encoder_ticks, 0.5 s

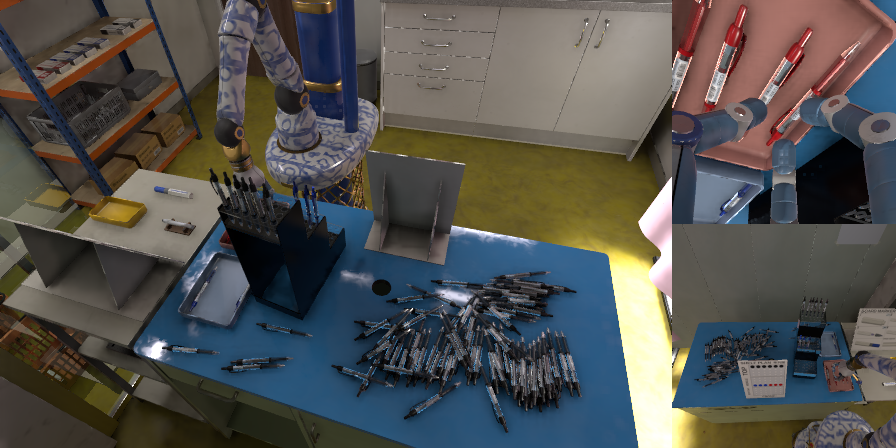R joints 10 13 15 128 11 34 -103, 421 64 67, 8 17 -98, -15 98 16, 27, tips 0 -22 146, 18 10 147, -19 11 146. Torso joints 464. Base. Camera 1039 642 858, -60 -33 -73, -41 91 -7
2164,2201,2219,3509,2172,2432,879,27,0,-22,146,18,10,147,-19,11,146,464,0,0,2048

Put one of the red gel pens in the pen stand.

2056,2183,2172,3530,2005,2473,1097,28,0,-22,146,19,11,147,-19,11,146,464,0,0,2048
